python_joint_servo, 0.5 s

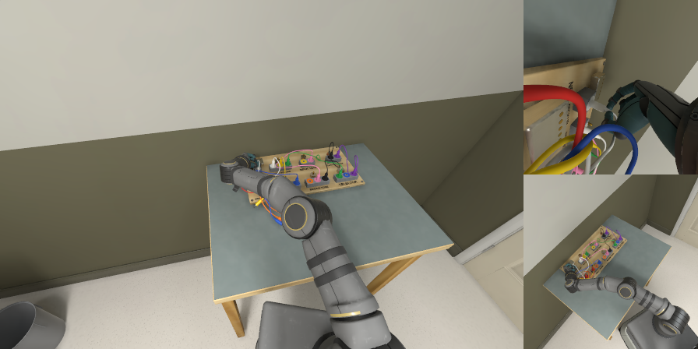R joints -20 73 43 50 63 -62 -148, 663 275 66, 50 -70 -51, 82 57 2, 0, tips 14 33 90, 18 46 92, 5 37 54. Torso joints 540. Base. Camera 19 171 654, 70 10 -71, 15 -99 0
arm.servo_j([-0.356, 1.269, 0.745, 0.873, 1.100, -1.087, -2.580])
arm.gripper.move(0.000)
arm.move_thumb(0.014, 0.033, 0.090)
arm.move_index(0.018, 0.046, 0.092)
arm.move_middle(0.005, 0.037, 0.054)
torso.move(0.540)
base.move(0.000, 0.000, 0.000)

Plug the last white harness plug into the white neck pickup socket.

arm.servo_j([-0.366, 1.242, 0.754, 0.895, 1.119, -1.115, -2.593])
arm.gripper.move(0.013)
arm.move_thumb(0.014, 0.019, 0.091)
arm.move_index(0.015, 0.059, 0.092)
arm.move_middle(0.005, 0.037, 0.059)
